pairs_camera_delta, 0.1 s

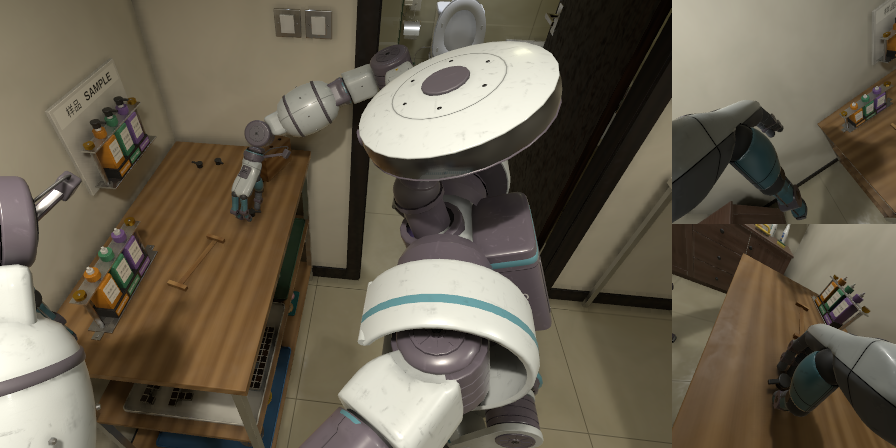R -278 -45 1350, 0 71 70, -52 60 -61, 36, tips 21 30 153, 34 86 155, 9 86 154. L -407 127 514, -1 71 71, 98 15 -13, 119, tips 21 14 152, 30 -130 154, 6 -130 154. Base. Camera 1761, 1 -71 -70

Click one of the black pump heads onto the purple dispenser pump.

R: position x=-2 y=-1 z=-3 grip=-8 thumb thumb_x=+0 thumb_y=+4 thumb_z=+0 index index_x=+0 index_y=-4 index_z=+0 middle middle_x=+0 middle_y=-5 middle_z=+0 | L: position x=+0 y=-1 z=+0 | base forward=+0 left=+0 turn_left=+0.0
